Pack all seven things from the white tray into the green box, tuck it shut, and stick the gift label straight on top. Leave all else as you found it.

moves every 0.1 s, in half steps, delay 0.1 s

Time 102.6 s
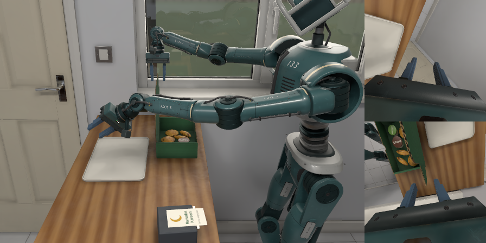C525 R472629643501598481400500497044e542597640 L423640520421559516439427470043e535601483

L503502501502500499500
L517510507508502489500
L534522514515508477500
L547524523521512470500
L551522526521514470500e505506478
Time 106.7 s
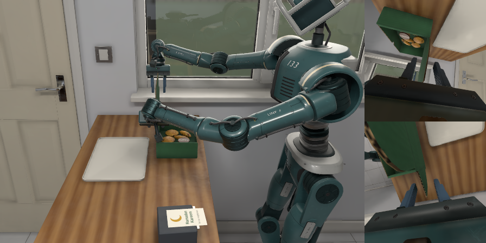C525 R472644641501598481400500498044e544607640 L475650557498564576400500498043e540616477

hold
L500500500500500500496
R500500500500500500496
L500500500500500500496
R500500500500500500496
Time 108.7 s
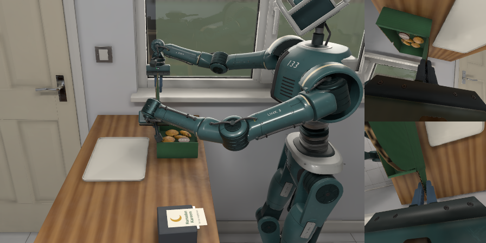C525 R472644641501598481400500498004e544607640 L474651557498564576400500498003e540616477

hold
hold
R500500500500500500497 L500500500500500500497
hold
hold
R503500501500508500506 L503500501500492500506
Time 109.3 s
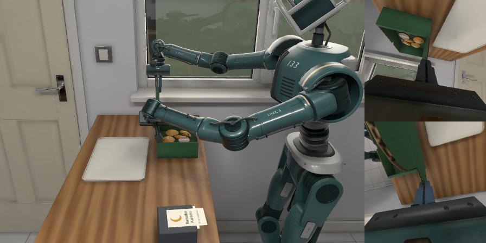C525 R472644641501598481400500498003e544607640 L474651557498564576400500498002e540616477

R504500500500516500500 L507500501500484500500
R511500499500526500500 L512500501500474500500
R513500498500534500500 L514500502499468498500
R514500497500538500500 L518500505501462497500
R514500497500540500500e523520524 L518500505502462499500e512494456
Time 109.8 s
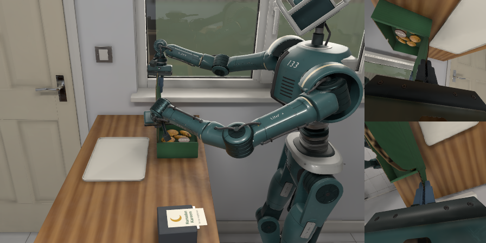C525 R474644641496598481402500518003e548612644 L477650557482565574403500477003e543618466

R513500496500540500500e524516526 L519502506502462499500e507490465
R513500496500540500500e524510526 L517502507501462497500e505494479
R514500493500540500500e520512522 L518502509501460497500
R514500493500540500500e521510521 L516502510500462500500
R513500491500540500500e521508521 L517502512500462500500
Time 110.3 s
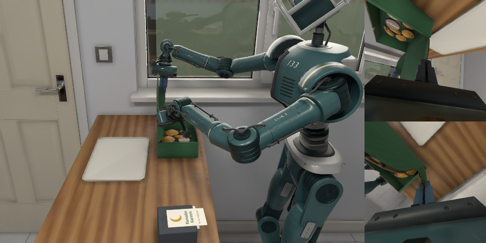C525 R477644639489598484414499551003e555616651 L481650559457564564417499445003e545617461

R513500491500540500500e520508517 L515502513502460499500
R513500489499540503500 L513502513502460499500
R513500489499540503500 L512504514503460501500
R512500488499540503500 L512504514501460502500
R512502488499538503500 L512504514502462504500
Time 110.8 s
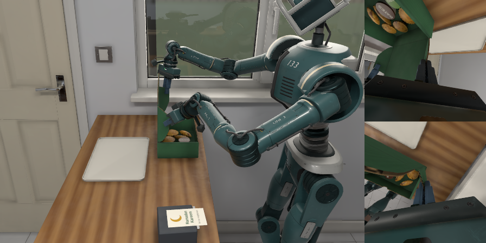C525 R481644637483598488438498578003e560620654 L485650562436563545441498419003e546625469

R513502487498538505500 L510504515504462503500
R513502487498538505500 L511504517504460503500
R513502485496538506500 L511506517503460505500
R511504486497538508500 L511508517503462505500
R513504485496536509500 L510508515504464507500
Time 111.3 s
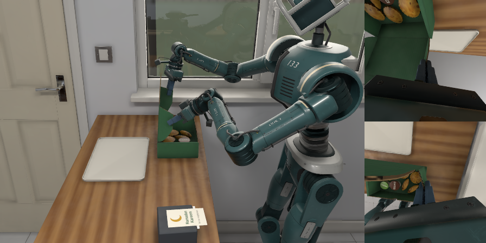C525 R484644634476597493465498594003e563623655 L487651565423559523470497405003e547631481

R513504487496534509500e517526498 L510510515504466507500
R513506487496530511500 L510510515504470509500e507510555
R512508488497528513500 L509512513505472511500
R514510488495524513500 L511514513506474513500
R517512489495522516500 L512516512505478515500
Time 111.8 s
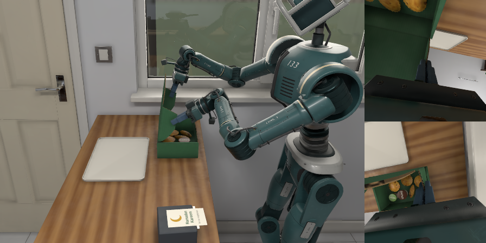C525 R488646631464593500498500600003e570630656 L490652569413549499501500400003e549635498

R519514493496514520500 L513518509504484518500
R520516495497506521500 L515520504503492519500
R521520496498502523500 L516522501502498521500
R523522497501500524500 L516526501500500522500
R521524498501496524500 L515526499498502523500
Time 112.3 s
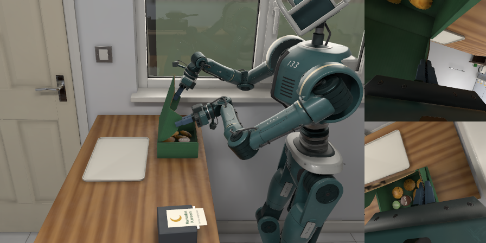C525 R493649630446584501508504600003e585636661 L495656571405531491511504401003e553639501

R520524499503492523500 L513526498497506521500e506510490
R516522501506490521500 L512526496496510520500e502506486
R514522502507488519500 L509524496494510519500
R513518503508488516500 L506522495492510515500
R510516502507488514500 L504520494493510513500
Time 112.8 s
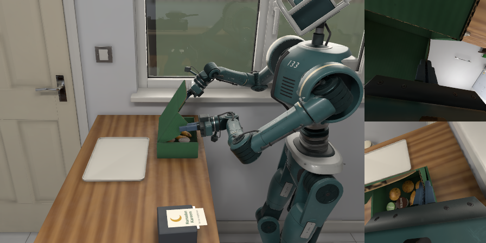C525 R497654631431572500502502600003e599637664 L498660570401511495505502400003e554641499

R507512501508488512500 L502516495495510507500
R504510500508490507500 L500514496496508504500
hold
hold
R497504499
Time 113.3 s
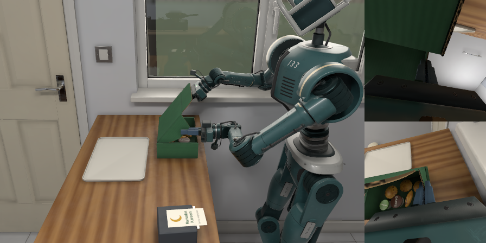C525 R499656632424565498495497600003e607636666 L499662569400502502498498400003e555642496

hold
R499504498502498499527 L497506499498500496490
R499502498
hold
hold
hold
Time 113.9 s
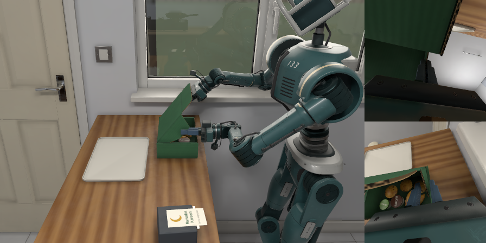C525 R499656631424565497494497600028e606636666 L499662569400503501498497400002e555642496

hold
R501500502
R510492502
R522480500
R538466501
R543456505496502497505
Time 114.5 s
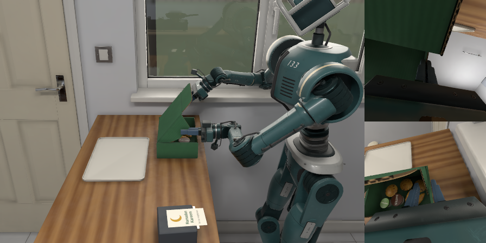C525 R502653631424565498494496600030e610633668 L499662569400503501499497400002e555642496

R527444527491506491500
R501436551484512486505
R480432568480516483500
R470432571479516479505
R467432572479518479500
